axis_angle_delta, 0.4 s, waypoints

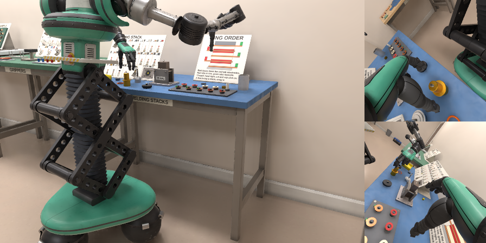R 463 -310 980, 0 43 -90, 0 90 43, 96, tips 15 -12 123, 21 106 124, 4 106 125, -13 107 122, -28 104 102. L 313 87 854, -1 -1 -100, 17 98 -1, 92, tips 15 8 124, 23 -97 125, 6 -102 125, -10 -40 67, -22 -39 60. Base. Camera -792 -1146 1049, 76 58 -30, 61 -79 -1

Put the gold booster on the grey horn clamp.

right position: 0.0 0.0 0.1; thumb: 0.0 0.0 0.0; index: 0.0 0.0 0.0; middle: 0.0 0.0 0.0; ring: 0.0 0.0 0.0
left position: 0.0 0.0 -2.5; rotation: 0.80 -0.58 0.12 0.7; gripper: 5.8; thumb: 0.0 -1.9 0.0; index: 0.1 1.2 0.0; middle: 0.0 2.0 0.0; ring: 0.0 0.0 0.0; little: 0.0 0.0 0.0
base: 0.0 0.0 0.0
